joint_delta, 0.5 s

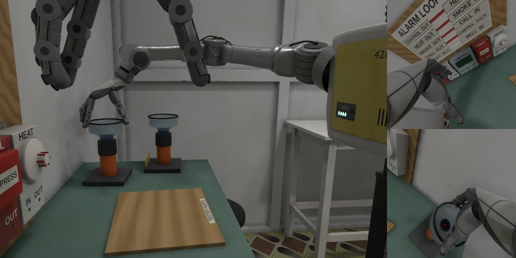R joints 78 76 -76 78 -93 51 -157, 725 -384 194, -1 2 -100, 100 1 -1, 104, tips 8 -12 132, 26 111 135, 6 110 135, -12 107 131. L joints 73 70 -44 121 71 -91 63, 636 260 348, 0 0 -100, -100 0 0, 104, tips 9 10 133, 25 -112 135, 7 -113 135, -11 -113 131. Torso joints 717. Base. Camera 639 525 347, -21 -96 -19, -98 22 1

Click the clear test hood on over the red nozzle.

R503503501503502507499488t501520505i499492502m500495501r500498501 L500502501503501500501500 B500500500
